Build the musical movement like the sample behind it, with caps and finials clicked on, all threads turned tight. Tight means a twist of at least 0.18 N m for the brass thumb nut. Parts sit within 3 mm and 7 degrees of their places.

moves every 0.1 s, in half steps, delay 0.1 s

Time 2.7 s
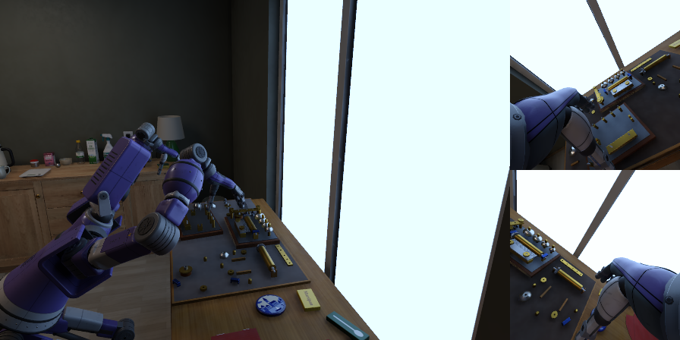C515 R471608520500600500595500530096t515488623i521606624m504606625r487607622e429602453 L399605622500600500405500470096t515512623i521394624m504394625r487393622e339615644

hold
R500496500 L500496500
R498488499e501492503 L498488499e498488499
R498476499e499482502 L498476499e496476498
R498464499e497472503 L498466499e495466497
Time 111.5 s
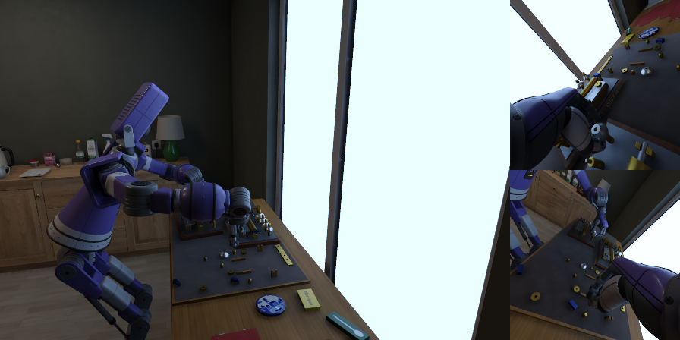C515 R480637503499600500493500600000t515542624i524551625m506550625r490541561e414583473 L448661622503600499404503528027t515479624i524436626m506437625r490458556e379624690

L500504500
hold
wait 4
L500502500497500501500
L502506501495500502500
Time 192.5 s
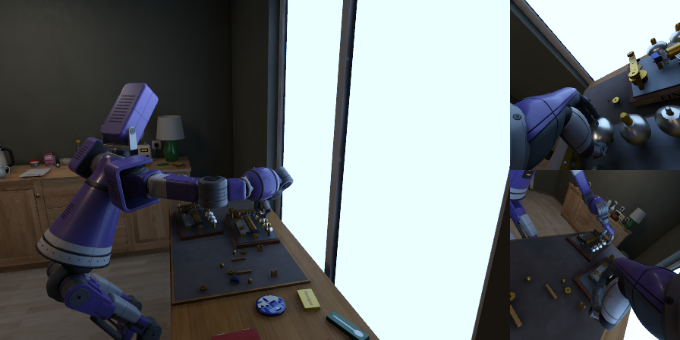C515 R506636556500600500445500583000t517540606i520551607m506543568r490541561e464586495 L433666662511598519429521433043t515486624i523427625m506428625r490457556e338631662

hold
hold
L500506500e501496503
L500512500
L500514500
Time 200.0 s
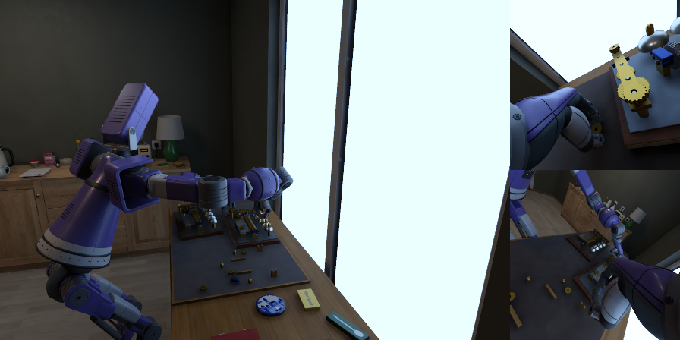C515 R506636556500600500445500583000t517540606i520551607m506543568r490541561e464587495 L464681671500600500417500445018t515472624i525440626m506439625r490460560e368626652

L500480500r500499497
L493466501t501486496
L483454499i498508497e480484524
L466444497r500499499
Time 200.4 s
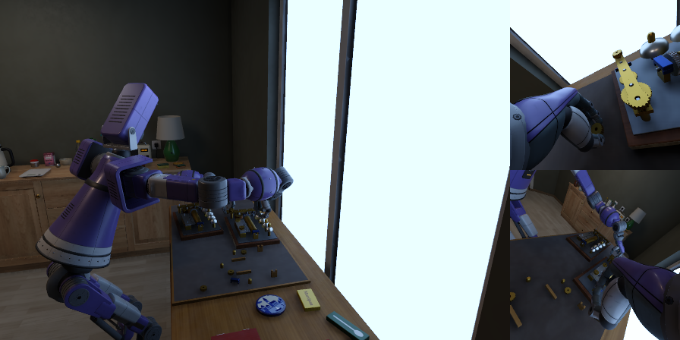C515 R506636556500600500445500583000t517540606i520551607m506543568r490541561e464587495 L463675671500600500417500445018t515472624i525440626m506439625r490459557e367625653

L448440498t501485496i498509497m499507497
L431442497t502485496r500499499
L418448497500500500500r500499499
L409456497
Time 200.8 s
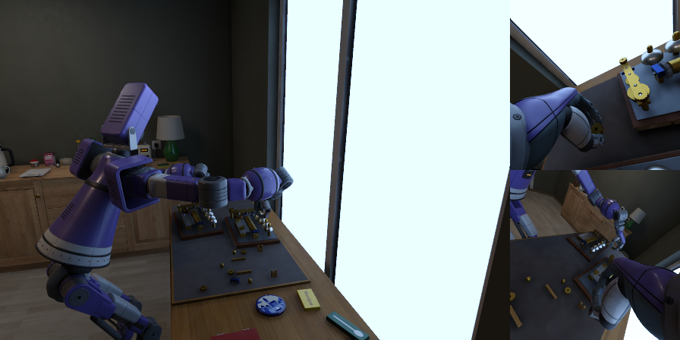C515 R506636556500600500445500583000t517540606i520551607m506543568r490541561e464587495 L450663670501600501417501445017t515472624i525440626m506439625r490458556e357623661

L405466496500500500500e411490531
L401476496e406488527
L399488495e403490519
L396496496e397490512
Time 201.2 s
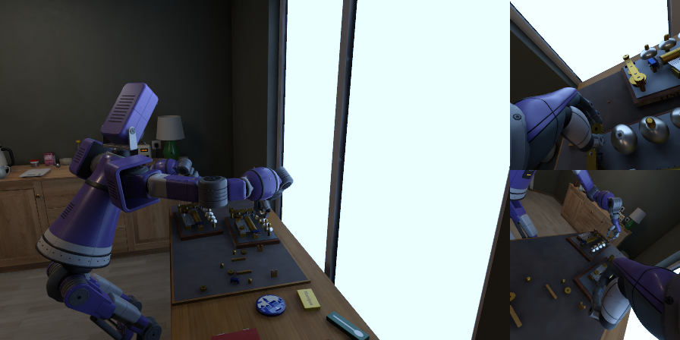C515 R506637556500600500445500583000t517540606i520551607m506543568r490541561e464586495 L429656670501600502417502445017t515472624i525440626m506439625r490457555e337621668

L396500496498500499500e394484506
L396504496
L403506495500500500500
L422510497
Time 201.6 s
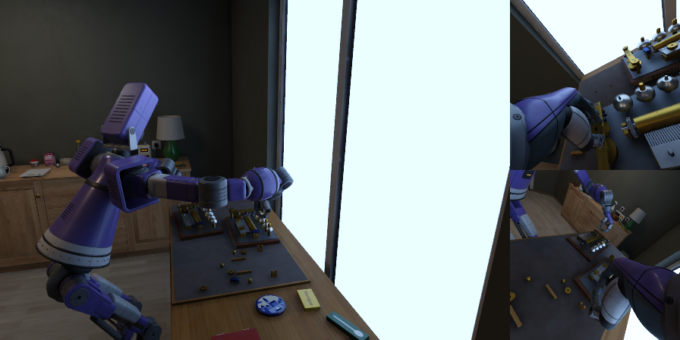C515 R506636556500600500445500583000t517540606i520551607m506543568r490541561e464587495 L407656669502600501417503444017t515472624i525440626m506439625r490457555e314618669

L442512497
L465512499
L482512501
L491508500
